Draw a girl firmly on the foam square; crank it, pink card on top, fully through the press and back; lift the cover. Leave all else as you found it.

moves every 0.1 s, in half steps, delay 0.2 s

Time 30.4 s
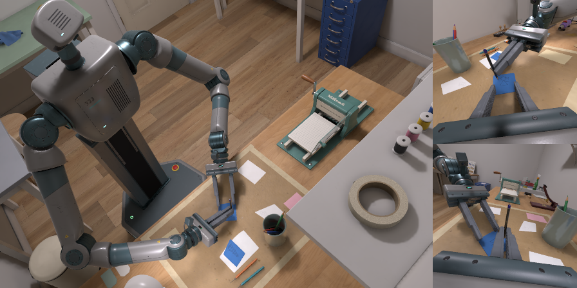C554 R459809385569535563569495427006e329767338 L453816393503552415400500496052e449776535

R489502493
R491502490
R492502488
R490502488
R491496490
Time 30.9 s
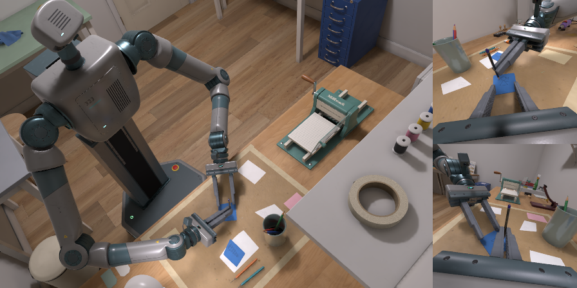C554 R458809385569535563569495427006e328767338 L453816393503553415400500496052e449776535

R492492494
R493490498
R492494500
R492500502
R493508504
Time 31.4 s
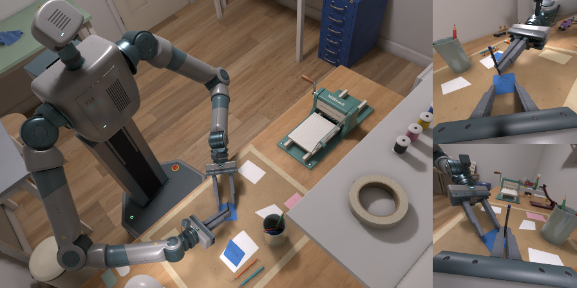C554 R456808383569535563569495427006e327766337 L453816393503553415400500496052e449776535

R495508506
R498504507
R499496504
R497492503
R491492499
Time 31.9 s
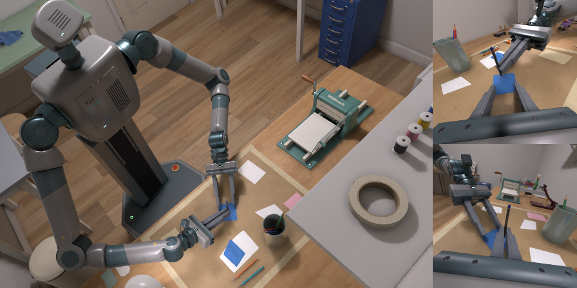C554 R456809383569535563569495427006e326767337 L453816393504553415400500496052e449776535

R486494496
R489500497
R491506499
R497508503
Re504498499
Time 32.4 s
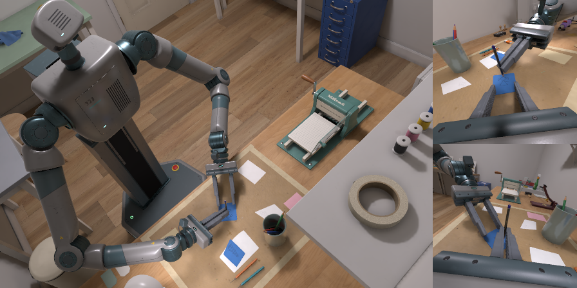C554 R454808383569535563569495427006e324766336 L453816393504553415400500496052e449776535

R497504505
hold
hold
R498502501
hold
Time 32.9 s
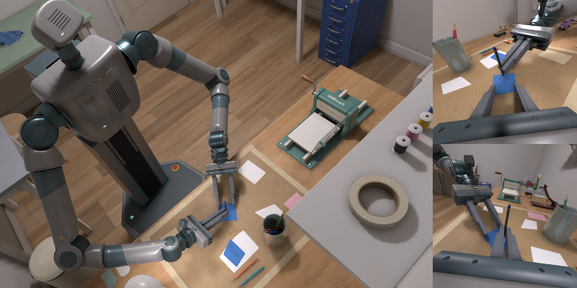C554 R454809384569535563569495427006e324766336 L453816393504553415400500496052e449776535

hold
R497496499
R497490499
R498490501
R499492503
R499500503
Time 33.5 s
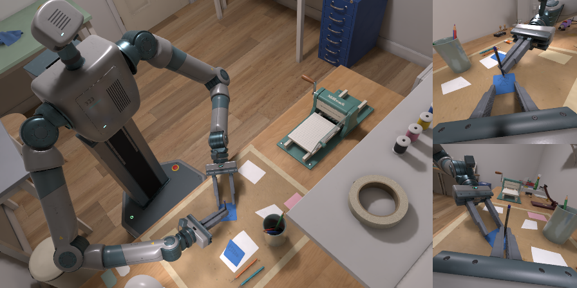C554 R454808384569535563569495427006e324766336 L453816393503553415400500496052e449776535

R499508503
R500508506
R502504508
R506502506
R508502504
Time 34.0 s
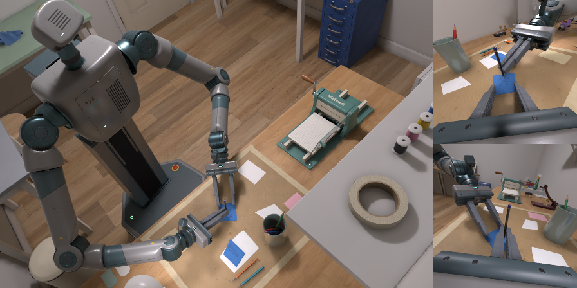C554 R454809384569535563569495427006e324766336 L453816393504553415400500496052e449776535

R508502500
R507500496
R505496496
R501490497
R500490506
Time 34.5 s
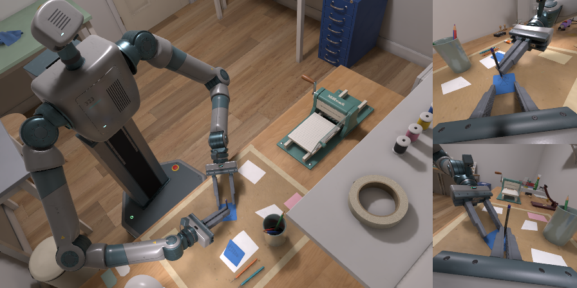C554 R455809384569535563569495427006e326766336 L453816393504553415400500496052e449776535

R496492514
R495496518
R496498514
R497504509
R499508504
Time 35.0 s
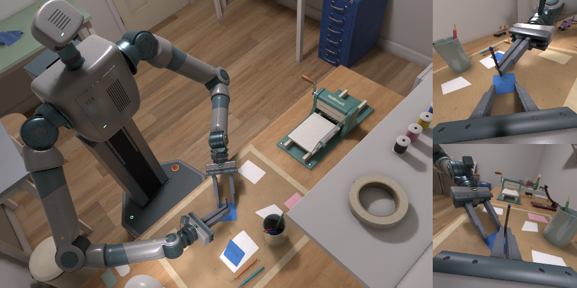C554 R455808386569535563569495427006e326765336 L453816393504553415400500496052e449776535

R504508505
R511504507
R515502508
R518500509
R513496507
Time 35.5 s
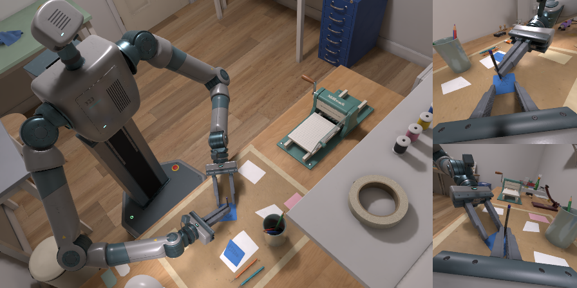C554 R456809387569535563569495427006e327766337 L453816393504553415400500496052e449776535

R506490505
R494490508
R486492515
R482494516
R483498514
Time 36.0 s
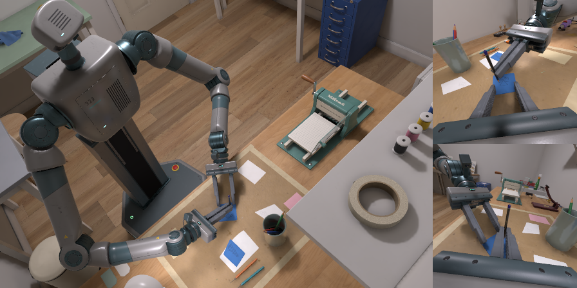C554 R458808389569535563569495427006e329766337 L453816393503553415400500496052e449776535

R488504510
R494510506
R497510509
R498504513
R499502517
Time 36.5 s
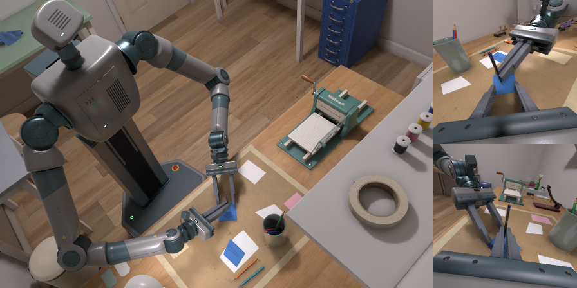C554 R455809391569535563569495427006e326766337 L453816393504553415400500496052e449776535

R497502518
R498502513
hold
R503502503
R507500502
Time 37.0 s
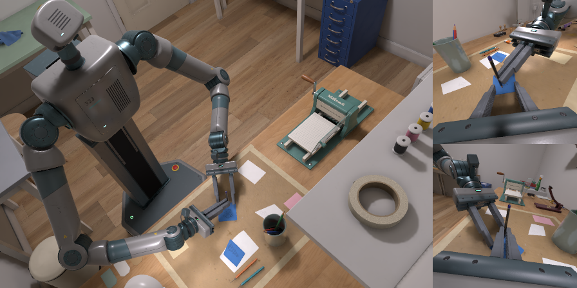C554 R455809394569535563569495427006e327767337 L453816393504553415400500496052e449776535

R506496500
R501490497
R491490490
R483492485
R479496481
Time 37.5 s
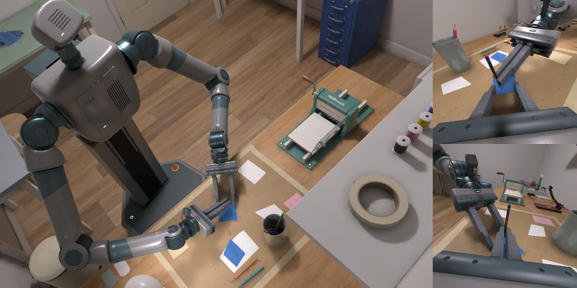C554 R456808394569535563569495427006e328767337 L453816393503552415400500496052e449776535

R481498485
R489504491
R495508497
R497508505
R498504513
